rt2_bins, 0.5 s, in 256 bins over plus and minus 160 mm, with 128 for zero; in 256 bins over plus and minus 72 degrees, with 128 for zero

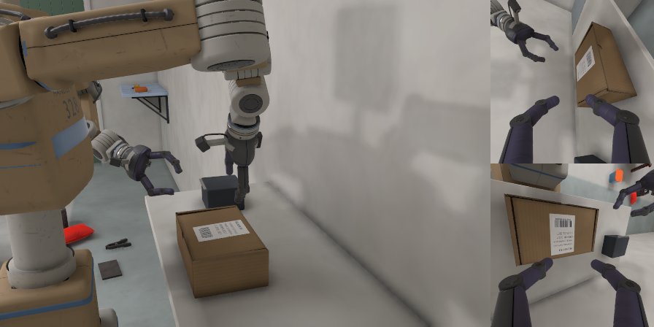R 398 -43 207, 2 50 -87, 1 87 50, 60, tips 0 -39 146, 0 38 147. L 296 156 159, 65 -71 -26, -38 0 -93, 40, tips 0 29 146, 0 -28 146. Base. Camera 165 -878 509, 28 91 -29, 95 -30 -1

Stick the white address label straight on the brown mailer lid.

0 113 83 135 128 128 128 134 128 128 128 128 128 128 128 127 128 128 128 128 173 128 128 128 128 128 128 128 128 128
